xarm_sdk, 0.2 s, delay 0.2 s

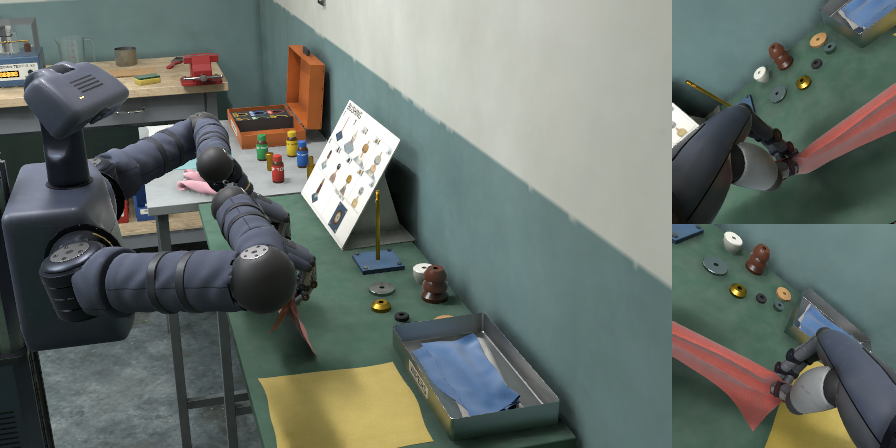R 424 -86 126, -1 3 -100, 100 1 -1, 0, tips 17 40 124, 24 52 126, 6 52 126, -10 43 56, -22 42 51. L 416 117 126, -2 -3 -100, -100 -2 2, 0, tips 16 -36 125, 24 -50 126, 6 -50 125, -10 -43 56, -22 -42 51. Base. Camera 205 -1496 843, 19 91 -37, 98 -22 -2
right.set_servo_cartesian([424.3, -86.3, 126.2, -179.5, -2.0, 90.7])
right.set_gripper_position(0)
right.move_thumb(17.2, 39.9, 123.8)
right.move_index(24.0, 52.4, 125.9)
right.move_middle(6.2, 52.1, 125.6)
right.move_ring(-9.9, 43.0, 55.8)
right.move_little(-21.9, 41.8, 50.8)
left.set_servo_cartesian([415.5, 117.1, 125.9, 179.0, -1.8, -89.1])
left.set_gripper_position(0)
left.move_thumb(16.3, -36.4, 124.7)
left.move_index(23.9, -49.6, 125.5)
left.move_middle(6.2, -50.2, 125.1)
left.move_ring(-10.1, -43.2, 55.7)
left.move_little(-21.9, -42.0, 51.0)
base.move(0.0, 0.0, 0.0)

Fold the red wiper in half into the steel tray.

right.set_servo_cartesian([424.7, -87.3, 163.6, -179.5, -1.9, 90.7])
right.move_thumb(21.1, 80.6, 99.1)
right.move_index(17.5, 29.6, 113.6)
right.move_middle(4.1, 30.9, 111.3)
right.move_ring(-10.3, 42.6, 55.9)
right.move_little(-21.3, 41.2, 51.2)
left.set_servo_cartesian([415.5, 116.8, 162.4, 178.9, -1.8, -89.1])
left.move_thumb(21.7, -80.9, 98.3)
left.move_index(16.2, -26.5, 113.4)
left.move_middle(4.0, -30.8, 111.6)
left.move_ring(-10.4, -42.6, 55.6)
left.move_little(-21.5, -42.0, 51.0)
base.move(-0.1, 0.0, 0.0)
